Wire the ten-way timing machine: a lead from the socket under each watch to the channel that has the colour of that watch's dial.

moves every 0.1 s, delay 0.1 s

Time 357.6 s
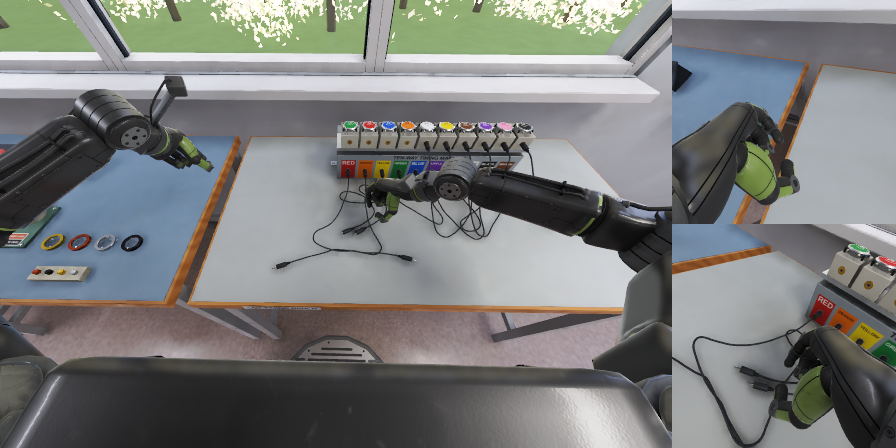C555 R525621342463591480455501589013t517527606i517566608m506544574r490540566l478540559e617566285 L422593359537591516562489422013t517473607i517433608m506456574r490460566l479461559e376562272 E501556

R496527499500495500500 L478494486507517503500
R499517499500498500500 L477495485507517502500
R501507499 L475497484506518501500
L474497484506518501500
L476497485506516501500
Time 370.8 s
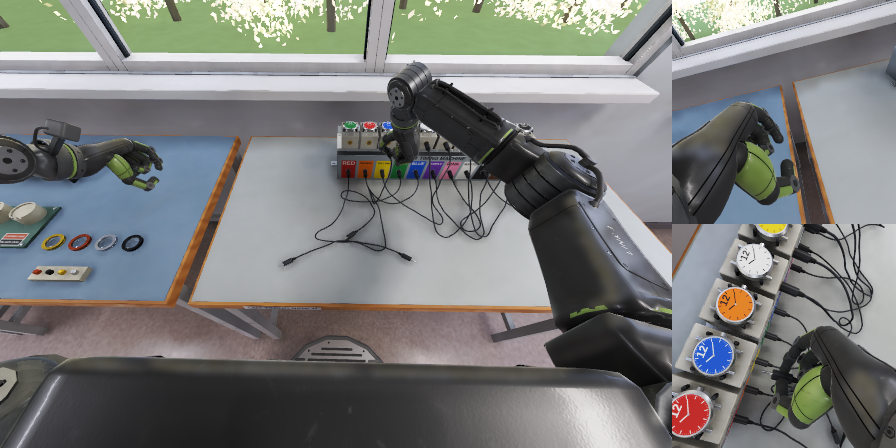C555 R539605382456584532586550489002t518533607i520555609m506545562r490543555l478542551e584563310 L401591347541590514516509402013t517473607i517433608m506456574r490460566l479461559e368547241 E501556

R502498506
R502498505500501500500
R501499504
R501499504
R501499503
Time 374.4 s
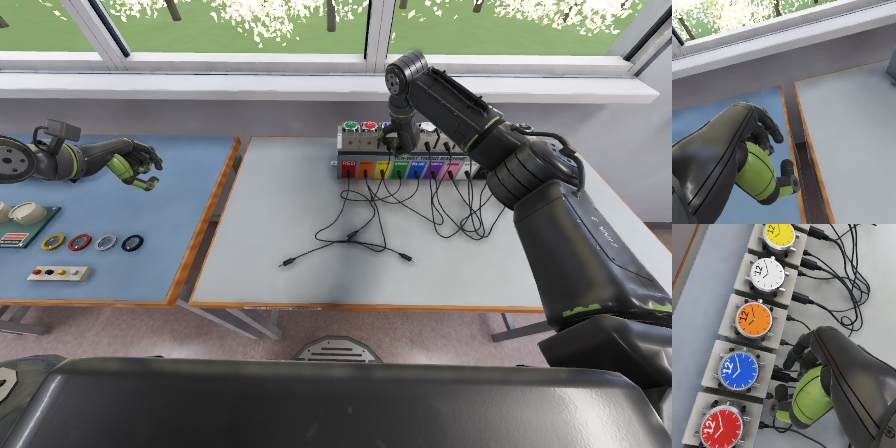C555 R540603388459585533585549481013t516526607i518564608m506544565r490542557l478541552e577560312 L401591347541590514516509402013t517473607i517433608m506456574r490460566l479461559e368547241 E501556

R505477483501489499500t497483508i497519508m500500506l501499503
R502476486502485498500i498513507m500500505r500498504l500500502
R499477490502483497500t500495503
R497478492502482497500l500500503
R495480491502481497500t500499501m500500501r500500502
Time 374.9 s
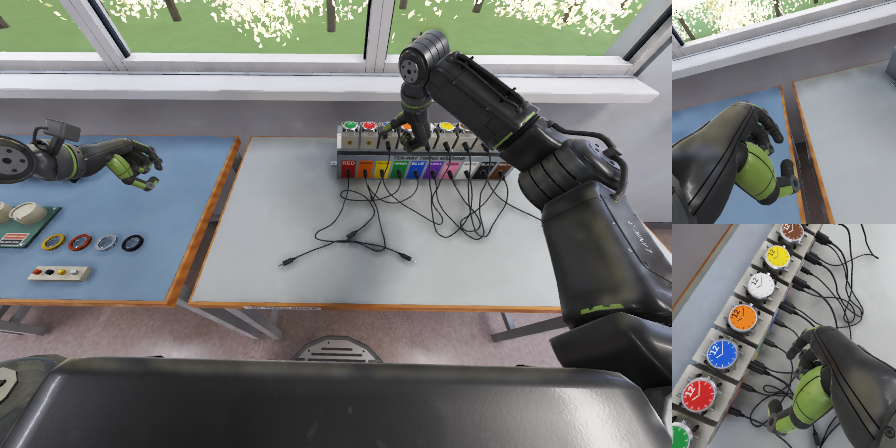C555 R541592380455585526589546502039t514510615i515585617m506544573r490540563l478540557e586557309 L401591347541590514516509402013t517473607i517433608m506456574r490460566l479461559e368547241 E501556

R495482490502481496500t500500501
R495483489502481497500l501500501e508489497
R494485487502482497500r500501501
R494487486503482497500
R492490486503481498500
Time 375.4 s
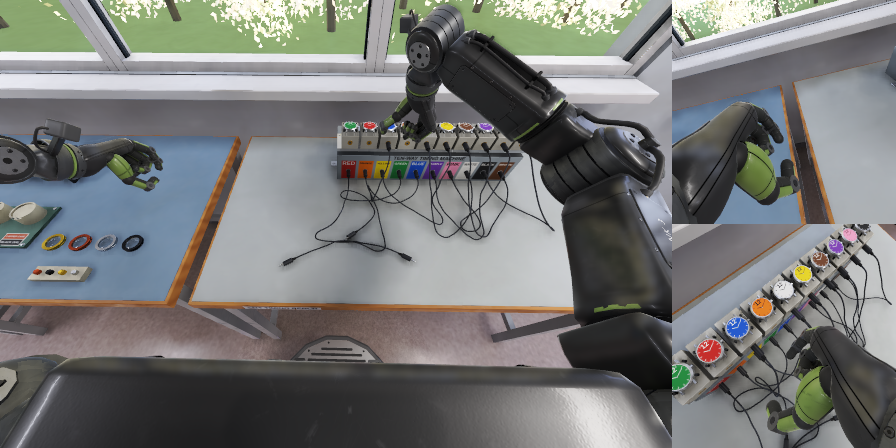C555 R538583375454588513585540534040t515509616i515585617m506544574r490540566l479540559e590552308 L401592347541590514516509402013t517473607i517433608m506456574r490460566l479461559e368547241 E501556

R492491485504481498500
R491492484504482498500
R491494484504482498500
R491497483503481499500
R491499483503481499500
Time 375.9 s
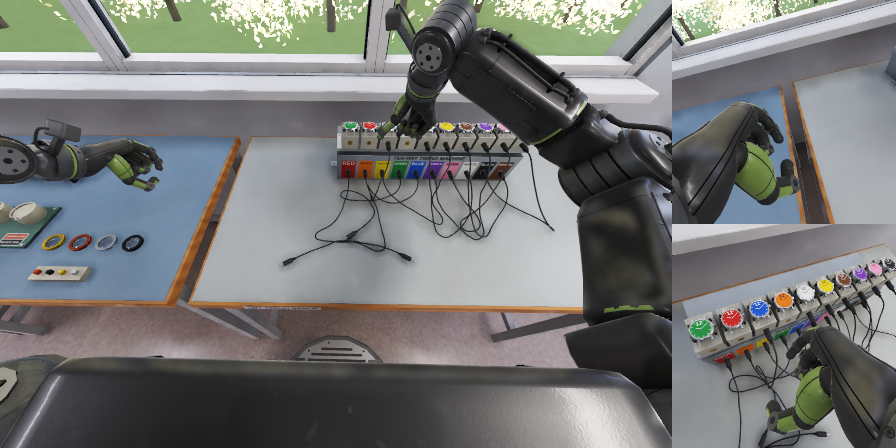C555 R533578367455589503570533564040t515509616i515585617m506544574r490540566l479540559e595552305 L401592347541590514516509402013t517473607i517433608m506456574r490460566l479461559e368547241 E501556

R491501483504482499500
R490502483505482499500
R490504483504481500500
R490507483504481500500e509506494
R490510484504482500500e510507493
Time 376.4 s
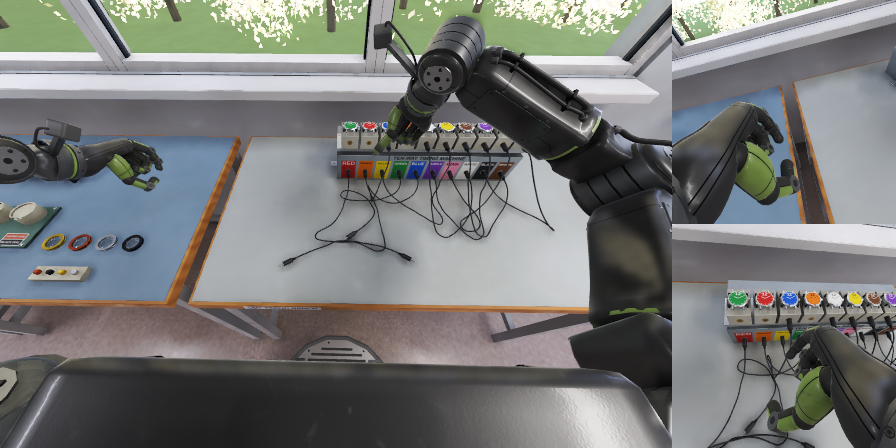C555 R527580358458590495544526586040t515509616i515585617m506544574r490540566l479540559e600555303 L401592347541590514516509402013t517473607i517433608m506456574r490460566l479461559e368547241 E501556

R490512484504482501500e509508493
R490513485504481501500
R491517485504481501500
R491519486505482501500
R491522487505482502500
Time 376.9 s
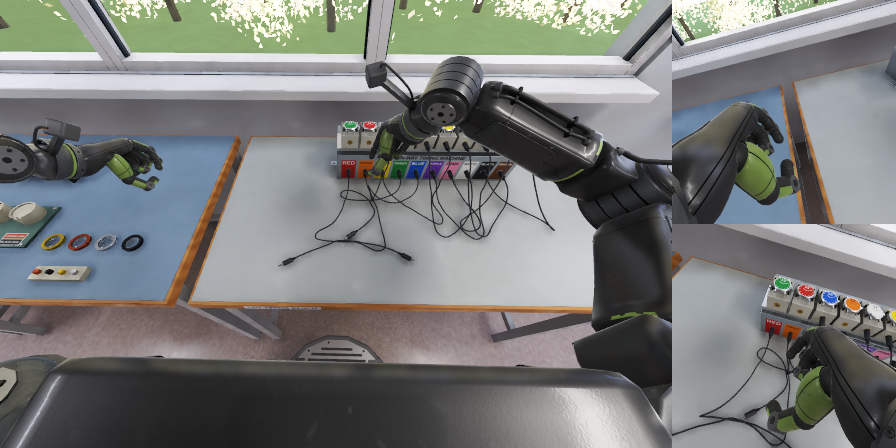C555 R521587350461591487512519598040t515509616i515585617m506544574r490540566l479540559e604559299 L401591347541590514516509402013t517473607i517433608m506456574r490460566l479461559e368547241 E501556

R491523489504482502500
R492526490504482503500
R493529491504481503500
R494532493504481503500
R494534495503482503500
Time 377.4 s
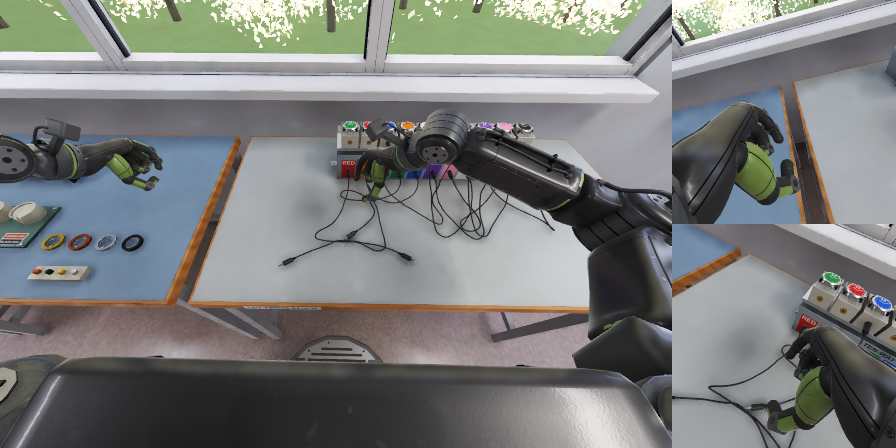C555 R516601345463591482477510597040t515509616i515585617m506544574r490540566l479540559e607569294 L401591347541590514516509402013t517473607i517433608m506456574r490460566l479461559e368548241 E501556

R494538496503482503500
R495540497504483503500
R496538498503486503500e495515497
R497534499502490502500e495512498
R499525500501494501500
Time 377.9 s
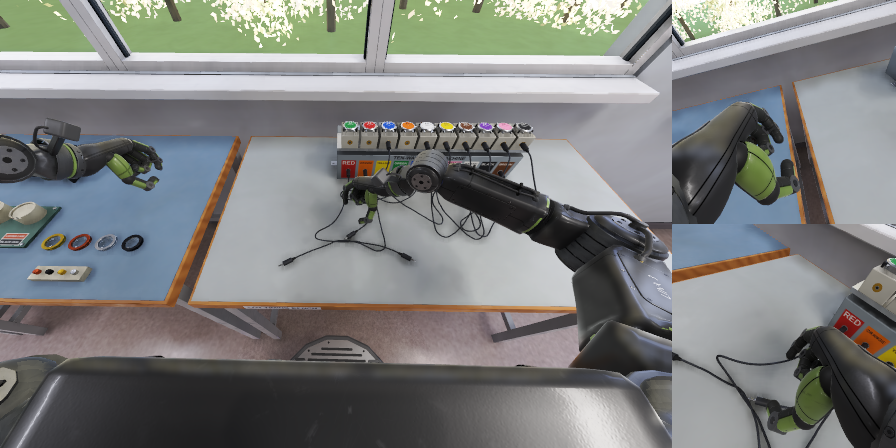C555 R513621343465590475448503585040t515509616i515585617m506544574r490540566l479540559e606578291 L401591347541590514516509402013t517473607i517433608m506456574r490460566l479461559e368548241 E501556

R501516499501497501500
R501507499
hold
hold
hold
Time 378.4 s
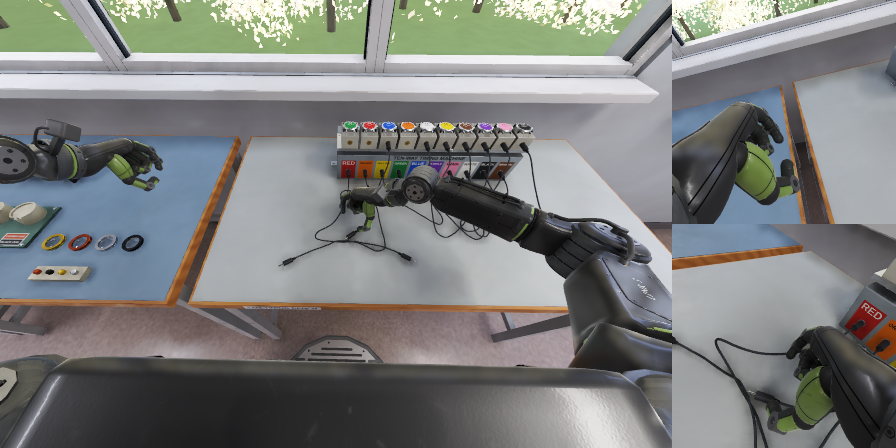C555 R513630343465590474443501582040t515509616i515585617m506544574r490540566l479540559e605582291 L401591347541590514516509402013t517473607i517433608m506456574r490460566l479461559e368548241 E501556

hold
R500500498
R499501498500499500500
R499503497
R499504497500499499500
R499504497500498499500
R499503498
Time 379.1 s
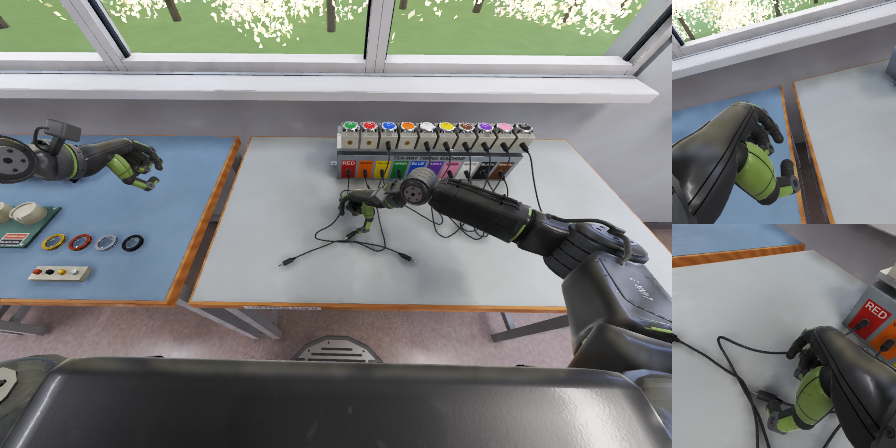C555 R512631342466590474442502581040t515509616i515585617m506544574r490540566l479540559e604582291 L401591347541590514516509402013t517473607i517433608m506456574r490460566l479461559e368548241 E501556

R500503498
R500504498
R501504498
R501505499
R501505499
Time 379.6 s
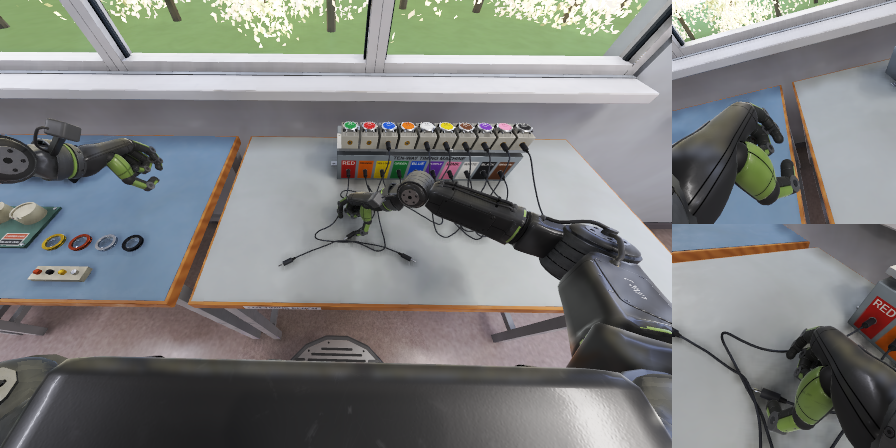C555 R511633342467591473441502580040t515509616i515585617m506544574r490540566l479540559e604583291 L401591347541590514516509402013t517473607i517433608m506456574r490460566l479461559e368548241 E501556

R501505499
R501504499
R501504499
R500504499
R500504499
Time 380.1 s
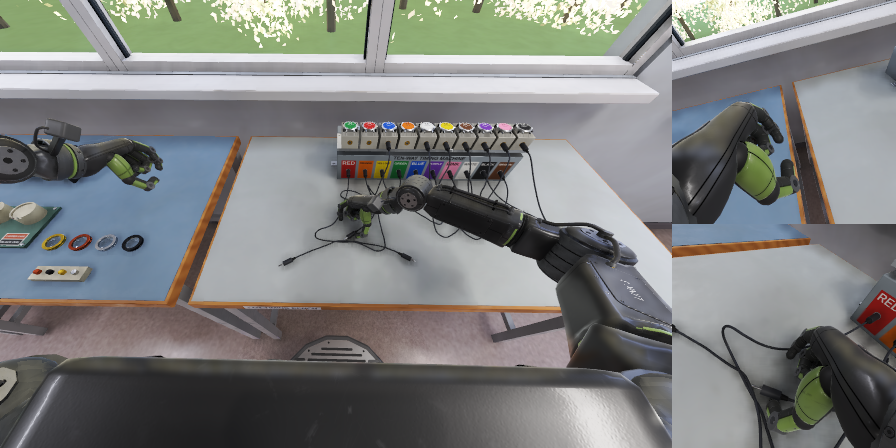C555 R511637342467591473441502580040t515509616i515585617m506544574r490540566l479540559e603585290 L401591347541590514516509402013t517473607i517433608m506456574r490460566l479461559e368548241 E501556

R501504499
R501504499
R501499499
hold
hold
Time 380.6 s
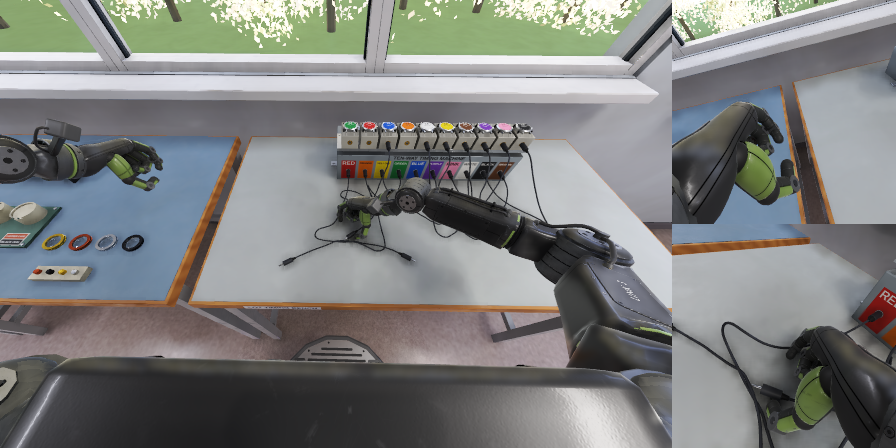C555 R511638342467591474441502580040t515509616i515585617m506544574r490540566l479540559e603586290 L401591347541590514516509402013t517473607i517433608m506456574r490460566l479461559e368548242 E501556

R501499499
hold
hold
R499502500t500503496i500495493
R498504500t502512490i502488491
R498505499i502488492
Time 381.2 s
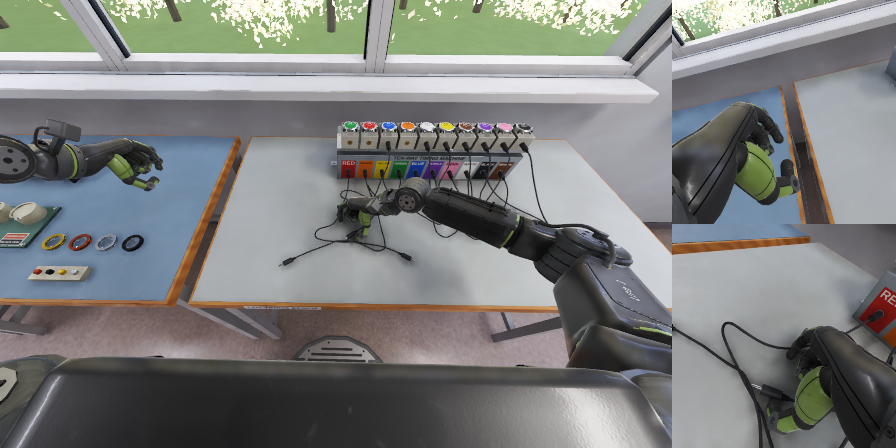C555 R511639342467591473441502581037t515511614i515581613m506544574r490540566l479540559e602586290 L401591347541590514516509402013t517473607i517433608m506456574r490460566l479461559e368548242 E501556

R499504499t502510494i502490497
R500503498t501508498i501489499
R500502498t501509500i501488500
R501501498i501490500
R502501498t500505500i500495500
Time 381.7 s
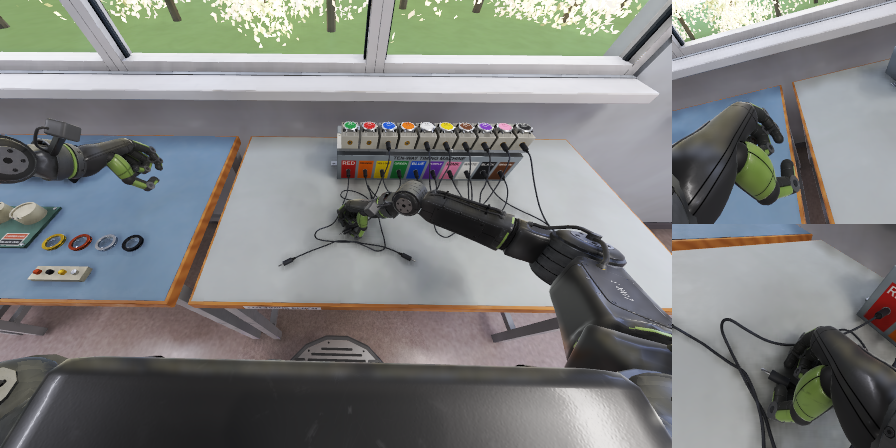C555 R510641342467591473441502580014t517525606i518565608m506544574r490540566l479540559e601587290 L401591347541590514516509402013t517473607i517433608m506456574r490460566l479461559e368548241 E501556

R503501497t500506500i500497500
R503502496t500504500i500499500
Rt500502498i501493497m500500499r500500499l500500499
R502502497t501508495i503486494m500500497r500500497l500500497
R503502496t501513492i503482490
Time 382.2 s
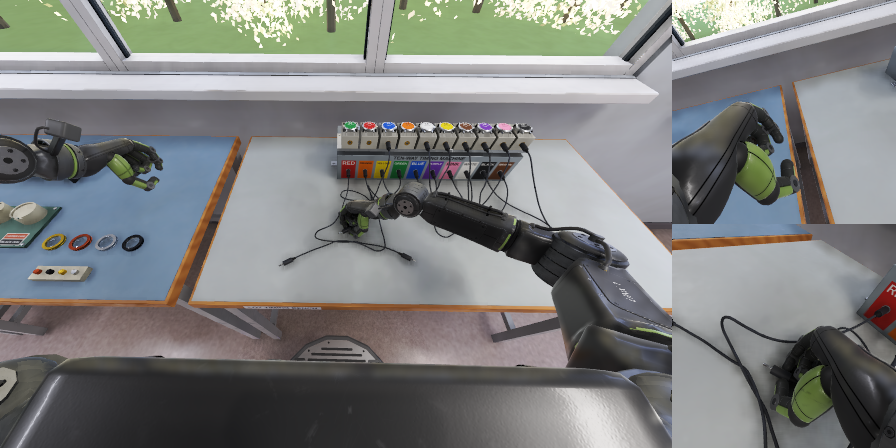C555 R511641341467591473441502581003t518533606i519557607m506544574r490540566l479540559e602587290 L401591347541590514516509402013t517473607i517433608m506456574r490460566l479461559e368548242 E501556

Ri502484491m500500497r500500497
R502501497t501514493i499484491m500500497r500500497l501501498
R502501498t502514493i501483491m500500497l501501498
Rm500500497r500500497l501501498
Rt503514492i503482490m500500497r500500497l500500498
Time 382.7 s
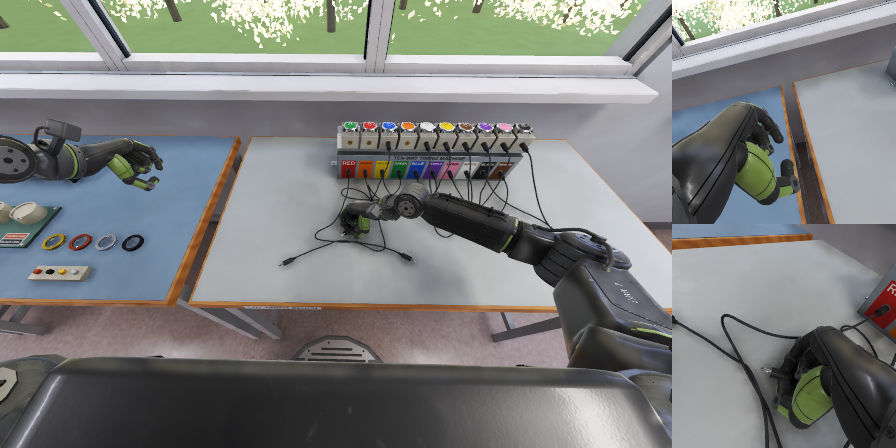C555 R511641340467591474441502580000t517534606i519555607m506544569r490540561l479541555e603587289 L401591347541590514516509402013t517473607i517433608m506456574r490460566l479461559e368548242 E501556

hold
Rt502515491m500500497r500501497l500500498
R502501498
R502495499
R501487499i504482489m500501498r499501499l500501499
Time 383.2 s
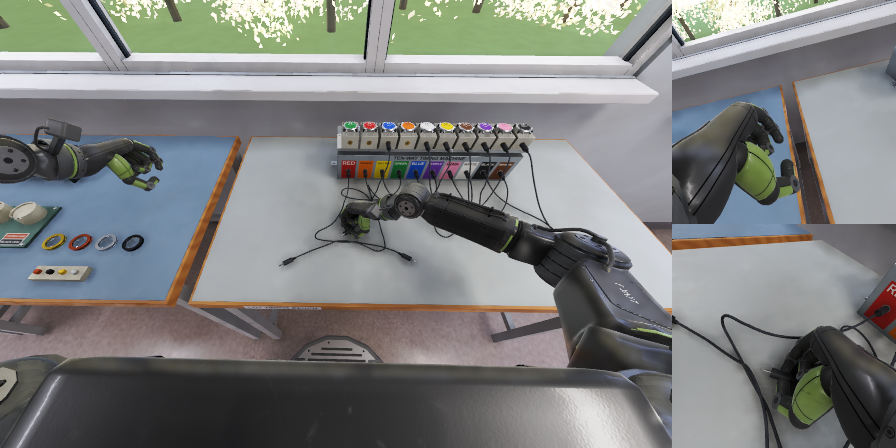C555 R511641340467591474441502580000t517534606i519555608m506544565r490541557l479541552e603587289 L401591347541590514516509402013t517473607i517433608m506456574r490460566l479461559e368548242 E501556

R500477500500502500500t502514492i503483490
R501472499499505499500t502509495i503487493m500501498r499501499l500501499
R501472500498510499500t502506497i502490495r500501499
R501474500498513498500t502507496l500500499
R501479500497516498500t501507496r500501499
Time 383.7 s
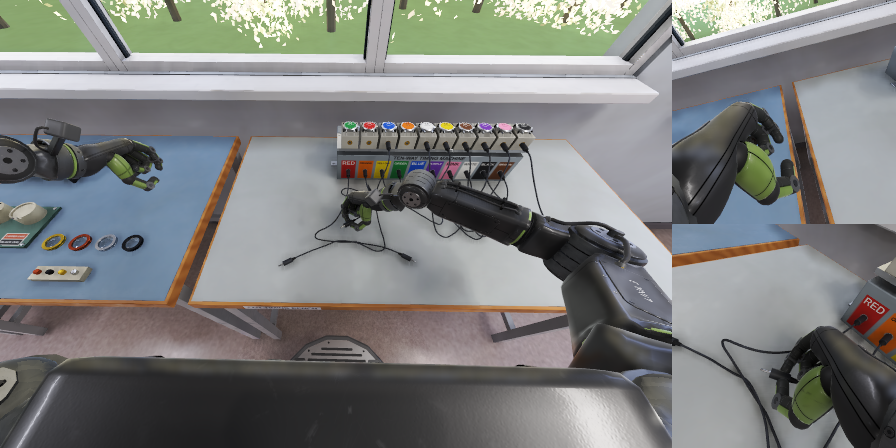C555 R511629340466591475450505586002t517534607i519555609m506545562r490542556l478542551e605583290 L401591347541590514516509402013t517473607i517433608m506456574r490460566l479461559e368547241 E501556

R501482501497518498500t501508495i502489493
R501484501496519498500t501510494i502487492
R501485502496519499500t501507496i502489494
R501486503496519499500e494496507
R501487503496519499500
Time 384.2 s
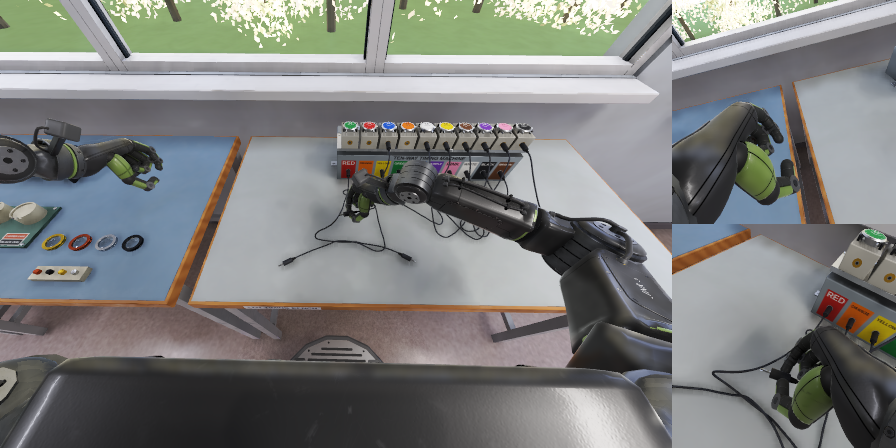C555 R511621342462590481477511597001t517534607i519555609m506545562r490543555l478542550e604582292 L401591347541590514516509402013t517473607i517433608m506456574r490460566l479461559e368548242 E501556

R501487504495518499500
R501488504495518500500
R501488505496519500500
R501489505496519500500
R502489507496519500500
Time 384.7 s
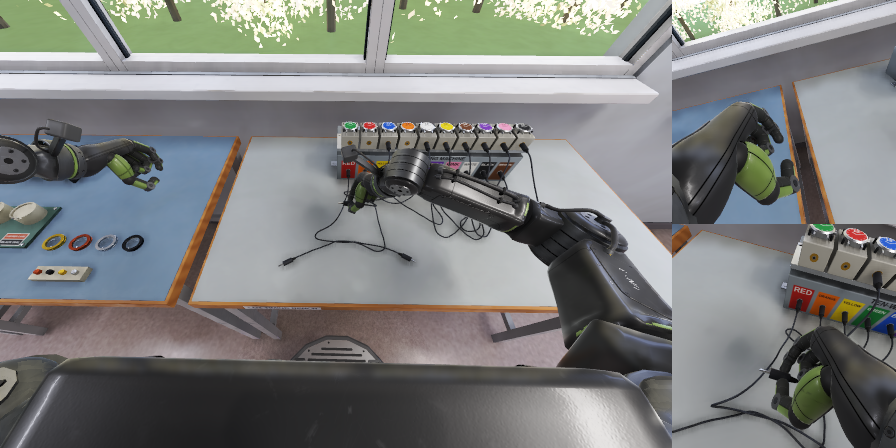C555 R511614345456589489515520597002t517534607i520555609m506545562r490543555l478542550e599580296 L401592347541590514516509402013t517473607i517433608m506456574r490460566l479461559e368548241 E501556

R501489508496519500500
R501490508496519501500
R501491508496518501500e487495510
R501492509496518502500
R501492509496519502500
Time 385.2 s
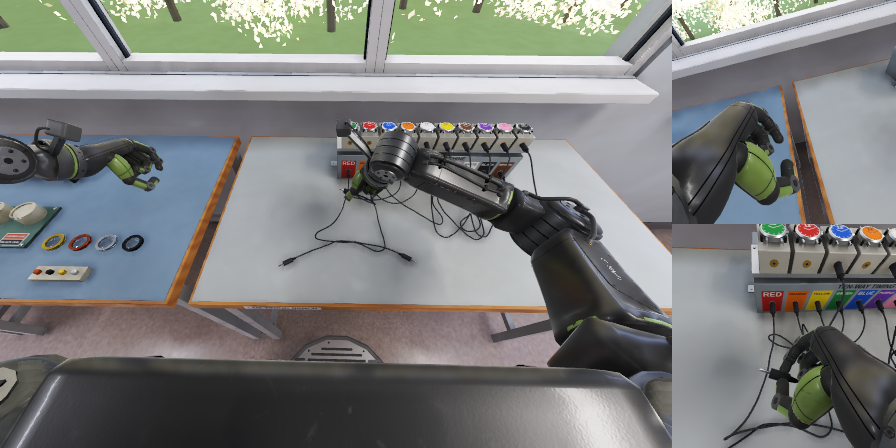C555 R511609350452588498547528584002t517534607i520555609m506545562r490543555l478542550e592579301 L401592347541590514516509402013t517473607i517433608m506456574r490460566l479461559e368547241 E501556

R502492510497519502500
R501492511497519502500
R501493512497519502500
R501494512497518503500
R501495512497518503500
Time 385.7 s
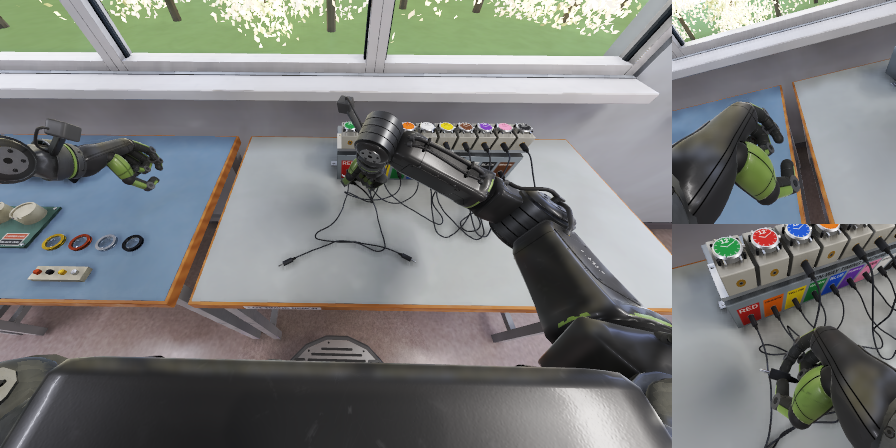C555 R511606357450586510571535561002t517534607i520555609m506545562r490543555l478542550e584579305 L401592347541590514516509402013t517473607i517433608m506456574r490460566l479461559e368548241 E501556

R501495513498519503500
R501495514498519503500e484495507
R501496515498519504500
R501496515499519504500
R501496516499519504500
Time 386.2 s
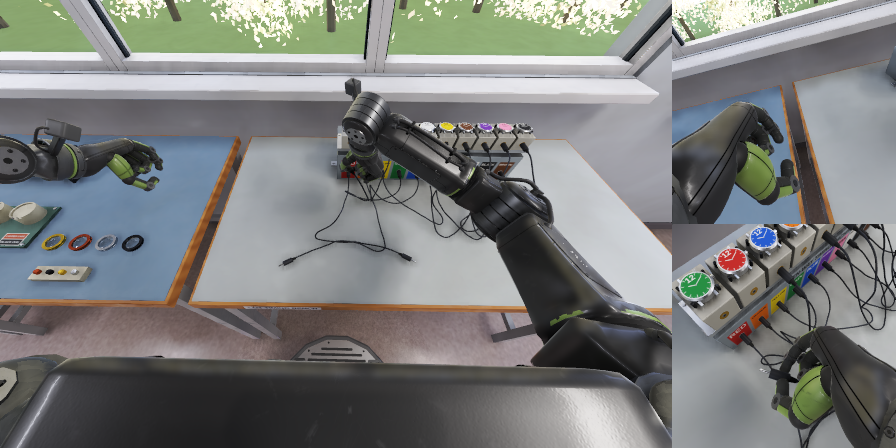C555 R511604365450583523585543531002t517534607i520555609m506545562r490543555l478542550e576577308 L401592347541590514516509402013t517473607i517433608m506456574r490460566l479461559e368547241 E501556

R501497517499518504500e485490507
R500499517499517504500e487487507
R501500518500515503500e486489506
R501501517500512503500
R501502514500508502500
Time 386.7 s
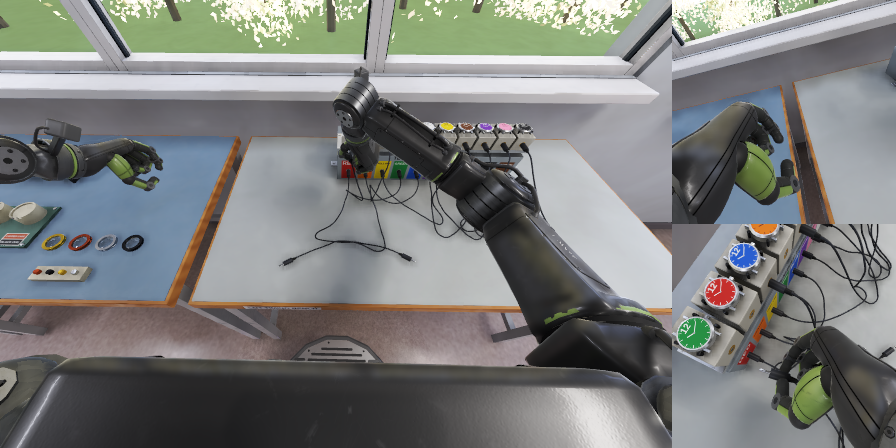C555 R512603375454581537587548503002t517534607i520555609m506545562r490543555l478542550e569573311 L401592347541590514516509402013t517473607i517433608m506456574r490460566l479461559e368547241 E501556

R501502510
R501500505501501500500
hold
hold
hold
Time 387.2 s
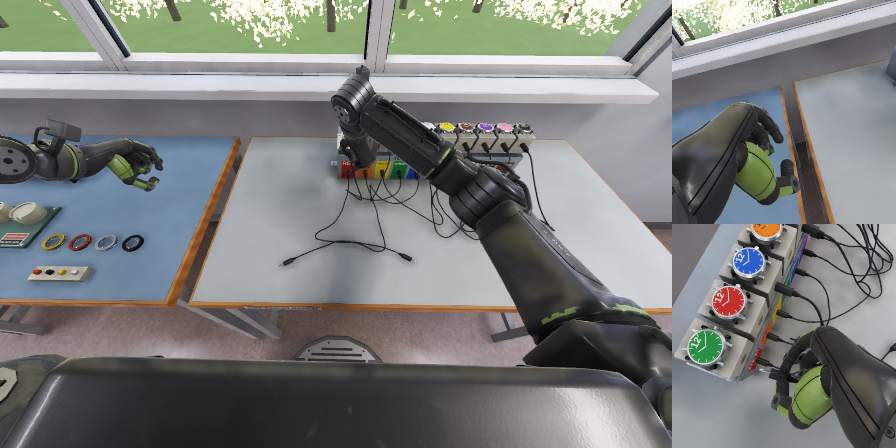C555 R511604380455580540587550499002t517534607i520555609m506545562r490543555l478542550e565572312 L401592347541590514516509402013t517473607i517433608m506456574r490460566l479461559e368547241 E501556

R502499502498502500500
R502499506496503501500
R502499509495504501500
R502499510495504501500
R502498509497503500500
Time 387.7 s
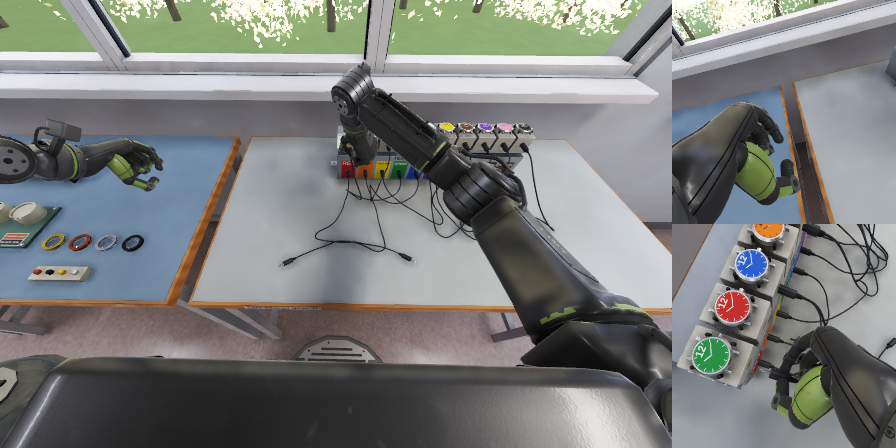C555 R512605383456582537586550492002t517534607i520555609m506545562r490543555l478542550e562570313 L401592347541590514516509402013t517473607i517433608m506456574r490460566l479461559e368547241 E501556

R501499506
R501499505
R502498505
R502498504
R501499502
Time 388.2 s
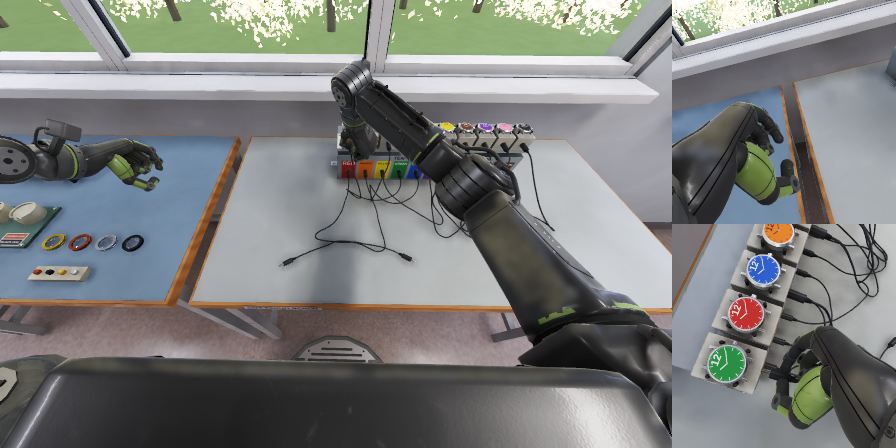C555 R512604387457583536586550489002t517534607i520555609m506545562r490543555l478542550e558567313 L401592347541590514516509402013t517473607i517433608m506456574r490460566l479461559e368547241 E501556

R501499501
Rt503509495i502487492
Rt503510495i502486491
Rt503512493i503485489
Rt503514492i504483489
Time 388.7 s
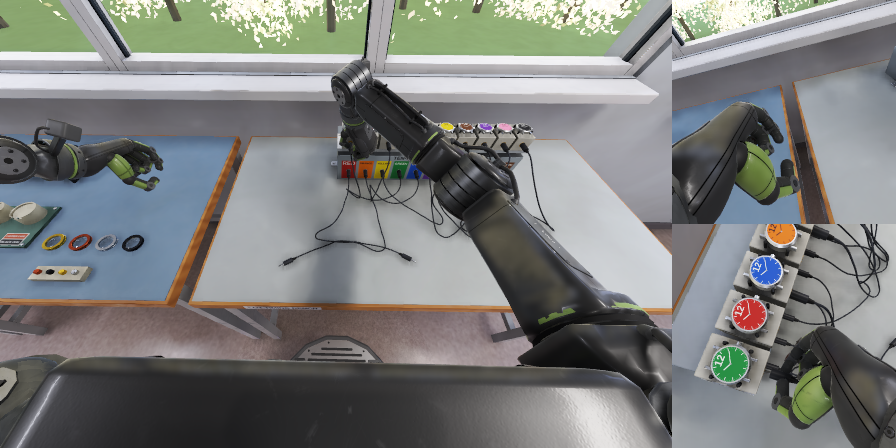C555 R512604387457582536586550490001t517534607i519555609m506545562r490543555l478542550e557567314 L401592347541590514516509402013t517473607i517433608m506456574r490460566l479461559e368547241 E501556

R502500500t504518489i505480485m500500501l500500501
R501500503499501500500t504525483i506475479r500500501
R501499505499503500500t505525483
R501499506499503500500t505525482
R502499506499503501500r500501499
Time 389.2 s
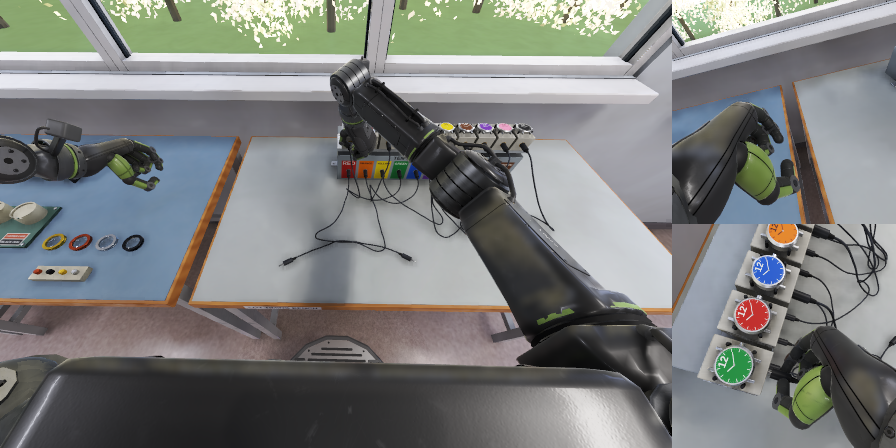C555 R512605389458583536586550487001t516534606i519555609m506545563r490543556l478542551e555566314 L401592347541590514516509402013t517473607i517433608m506456574r490460566l479461559e368548242 E501556

R502499506499503501500
R502499506499503500500
R502499505499502500500
R502499505
hold
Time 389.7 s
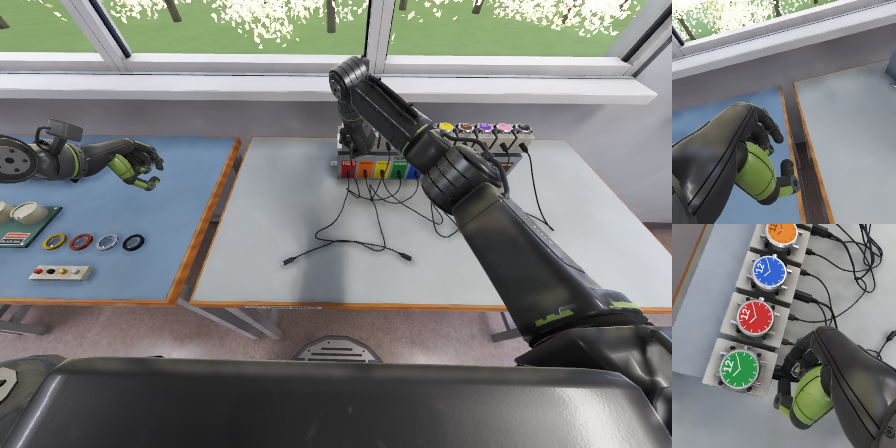C555 R512605391459584536585550483000t515535606i519555609m506545563r490543556l478542551e551564315 L401591348541590514516509402013t517473607i517433608m506456574r490460566l479461559e368548242 E501556

R502499506
hold
hold
R502500506
hold
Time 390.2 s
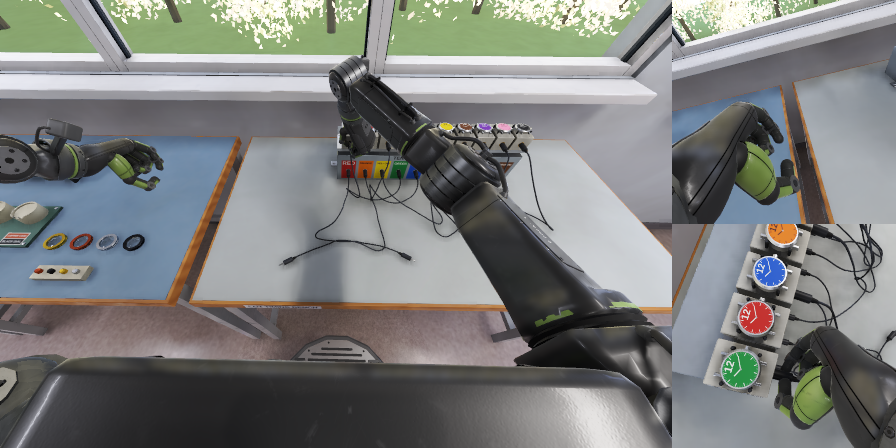C555 R512605391459584536585550483000t515535606i519555609m506545563r490543556l478542551e550563315 L401591348541590515516509402013t517473607i517433608m506456574r490460566l479461559e368548243 E501556

hold
R502500499t505519488i505479485
R502499497t502507497i502492496
Rt499499499i500501500
R502498498t499497500i499503500e501496501
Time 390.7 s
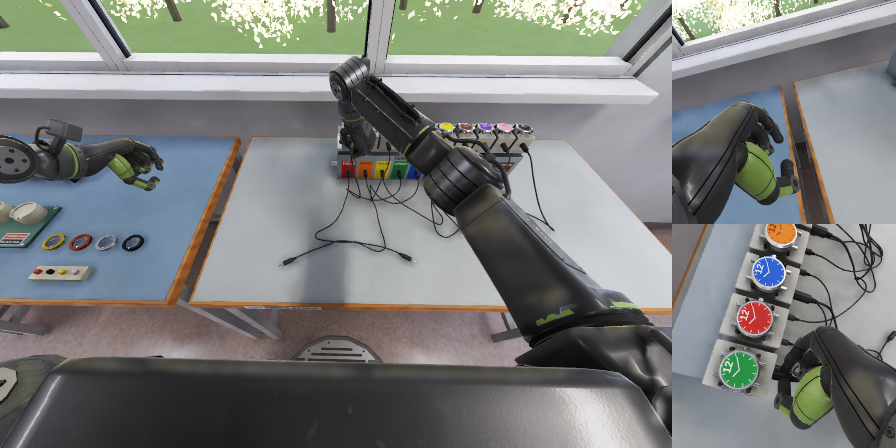C555 R512605390459583536585550483001t515535607i519556609m506545563r490543556l478542551e552564314 L401592347541590514516508402013t517473607i517433608m506456574r490460566l479461559e368548242 E501556

R503495495500499500500t500495501i499504500e506496501
R505492490501497500500t501490500i498511498m500499505r500498504l501498503e515499501
R507487485502494500500t502492500m500500506r500499503l500499503
R508484482502491499500t502498499i499506499m500500506r500498507l500499504
R507482483502487499500m500500506r500499504
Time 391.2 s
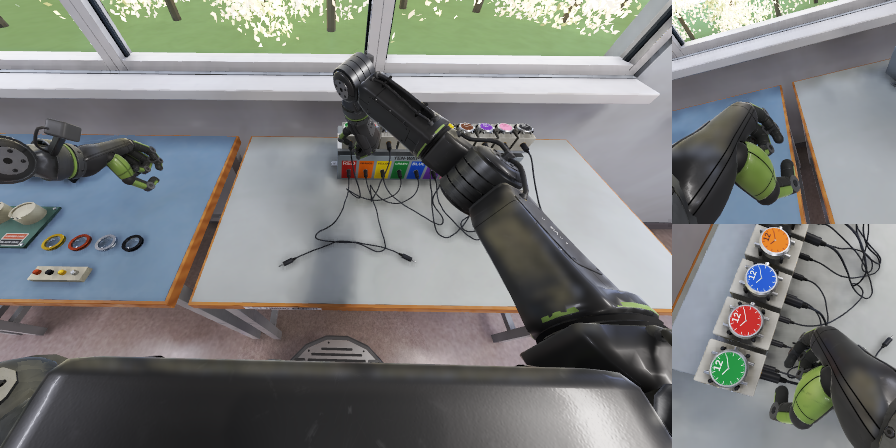C555 R514601385457583535586550489016t515525607i517567607m506544568r490542559l478540554e559564314 L401592347541590514516509402013t517473607i517433608m506456574r490460566l479461559e368547241 E501556

R506483487501484498500t501502500m500499505l501498504
R505484491501482498500t501501500r500500502e518488500
R504485494501482498500r500500502l501499503e517484500
R504486495501481498500m500500501r500500502e514489499
R504487494501481498500r500500502e513493498
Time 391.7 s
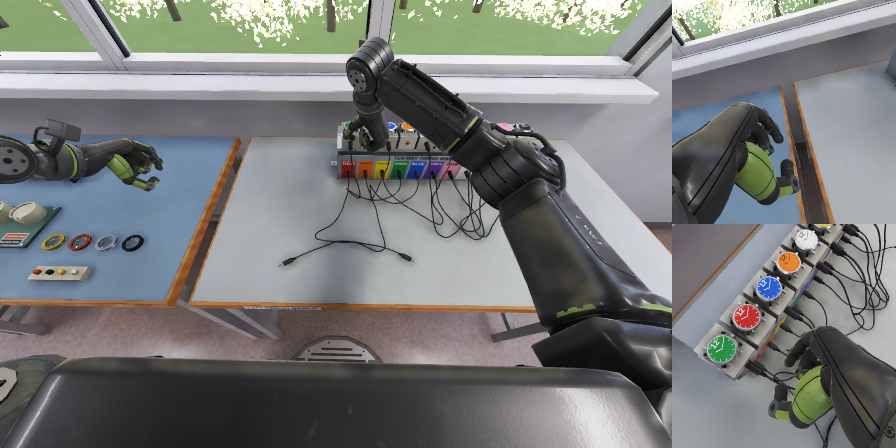C555 R516592380451584523587546517013t517527606i517567608m506544574r490541564l479539559e570561314 L401592347541590514516509402013t517473607i517433608m506456574r490460566l479461559e368547241 E501556

R504487494501481499500
R505488493501481499500r500499501
R505488492501481499500r500499501
R505489492502481498500
R505489492502481498500
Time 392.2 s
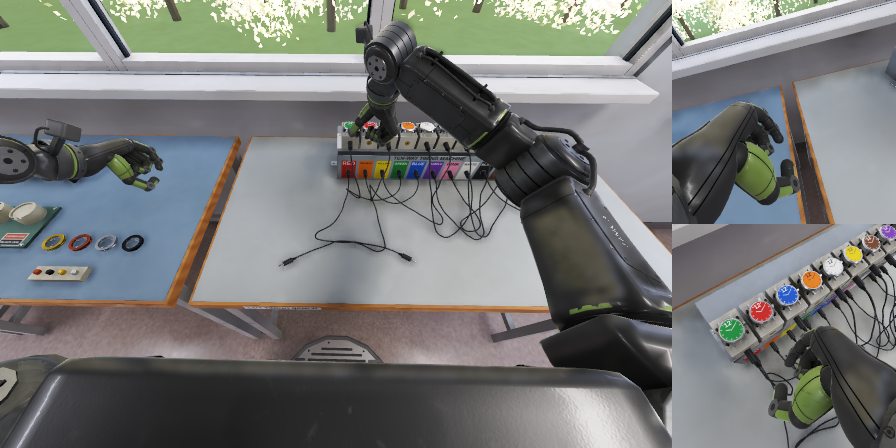C555 R517587376448585507577543547013t517527606i517567608m506544574r490540566l479539559e578558312 L401592347541590514516509402013t517473607i517433608m506456574r490460566l479461559e368547241 E501556

R505490491502481499500
R506491490502481499500
R505492489502481499500
R505492489502481499500
R506493489502481500500
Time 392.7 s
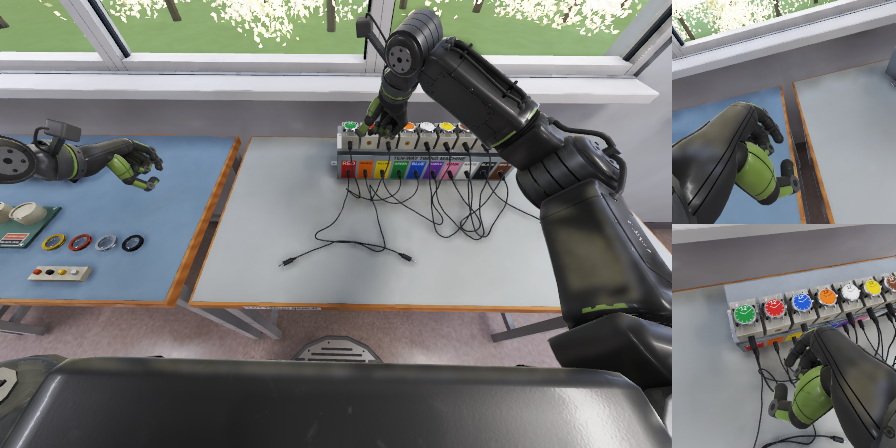C555 R520582371451587492556539573013t517527606i517567608m506544574r490540566l479539559e585557310 L401592347541590514516509402013t517473607i517433608m506456574r490460566l479461559e368547241 E501556

R506493489502481500500
R506494488502481500500e512498495
R506494488502481500500e513497494
R506495487502481500500
R506496487502481500500
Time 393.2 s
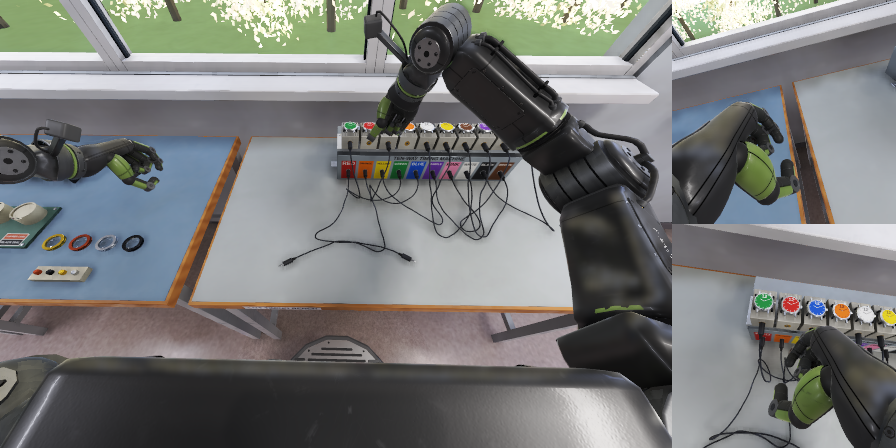C555 R523579365457588479527535590013t517527606i517567608m506544574r490540566l479539559e592557307 L401592347541590514516509402013t517473607i517433608m506456574r490460566l479461559e368548241 E501556

R506497487502481500500
R507496487502481501500
R506497486502481501500
R507499486502481501500
R507499486502481501500
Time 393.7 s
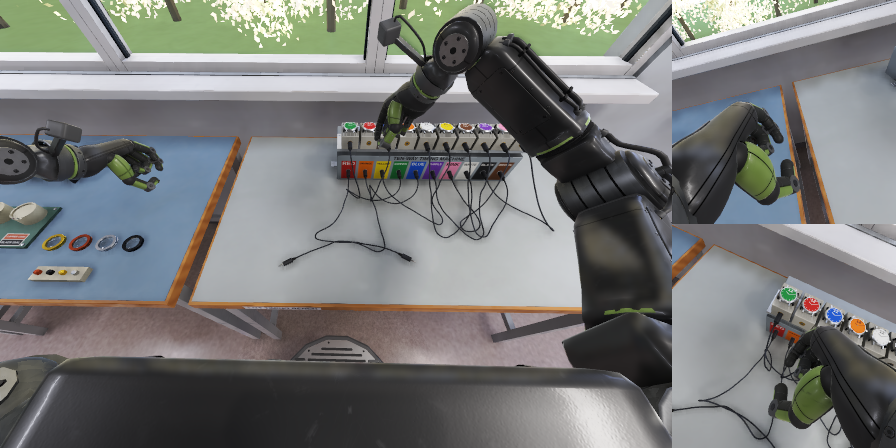C555 R525578358465588470497532595013t517527606i517567608m506544574r490540566l479539559e597559304 L401592347541590514516509402013t517473607i517433608m506456574r490460566l479461559e368547241 E501556

R507500486502481501500
R506500486502481501500
R506501486502481502500
R507502486502481502500
R507503486502481502500
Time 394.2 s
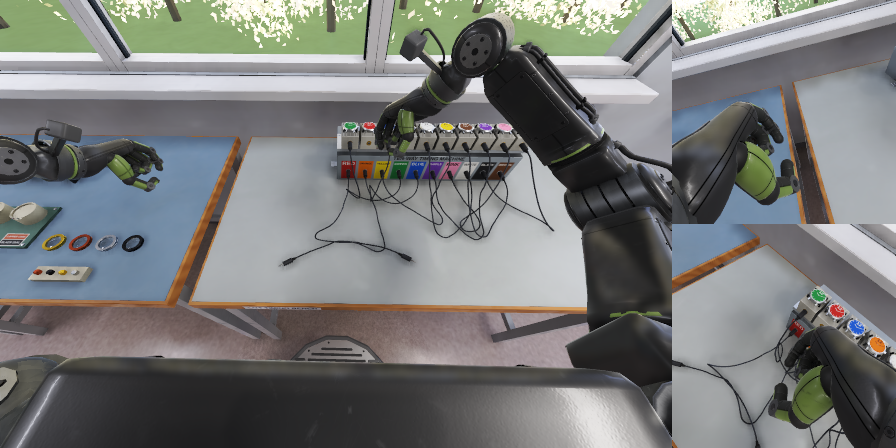C555 R529579350476589462460527588013t517527606i517567608m506544574r490540566l479539559e601561301 L401592347541590514516509402013t517473607i517433608m506456574r490460566l479461559e368547241 E501556

R507503485502481502500
R506503486501481502500
R506505486501481502500
R506506486501481502500
R507506486501481502500
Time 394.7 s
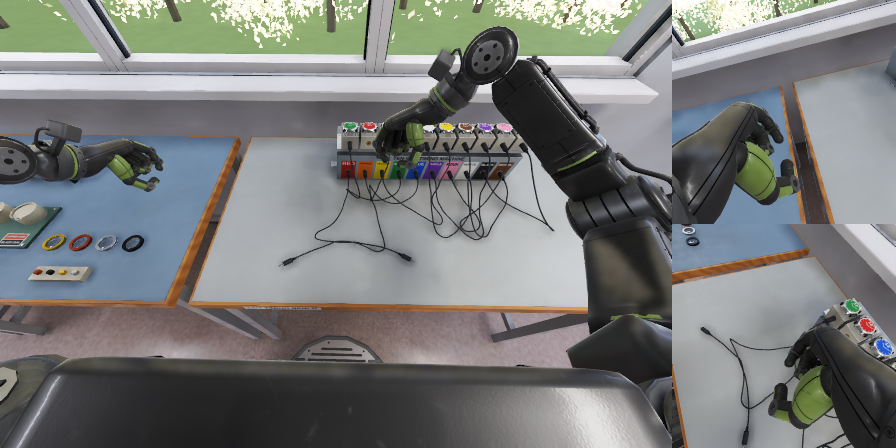C555 R532582343488590458431523569013t517527606i517567608m506544574r490540566l479539559e603565299 L401592347541590514516509402013t517473607i517433608m506456574r490460566l479461559e368547241 E501556

R507507486501481502500
R507508486501481502500
R506509486501481502500e501505498
R506509487500481502500e500504499
R506510487500481503500
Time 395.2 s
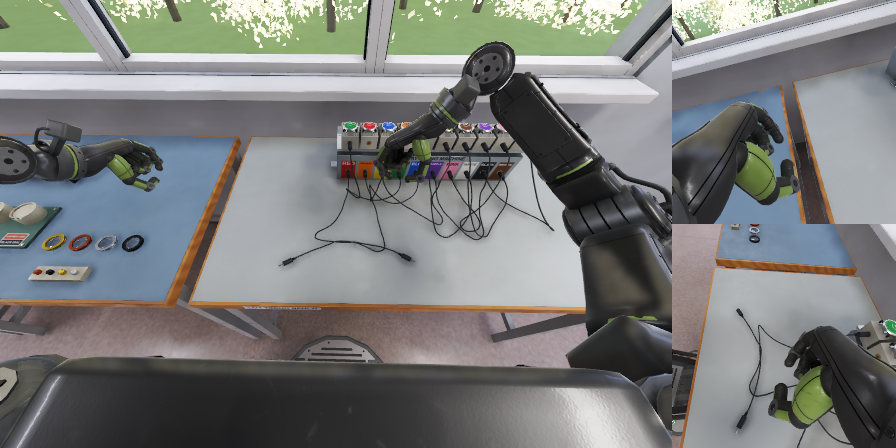C555 R536586336500591458411519541013t517527606i517567608m506544574r490540566l479539559e604568297 L401592347541590514516509402013t517473607i517433608m506456574r490460566l479461559e368547241 E501556

R506511488500481503500
R506512488500481502500
R506512488500481502500
R505513489500481503500
R505514489499481503500
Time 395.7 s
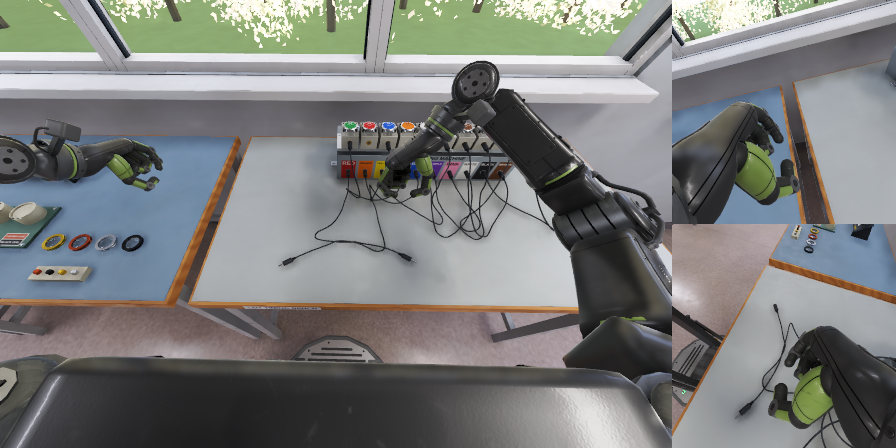C555 R539593330510591460401515507013t517527606i517567608m506544574r490540566l479539559e603571297 L401591347541590514516509402013t517473607i517433608m506456574r490460566l479461559e368547241 E501556

R506515489499481502500e496503502
R506516490499481502500e498497502
R505517491499481502500e498495503
R505518491499481502500e497495504
R505519492499482502500e496497504
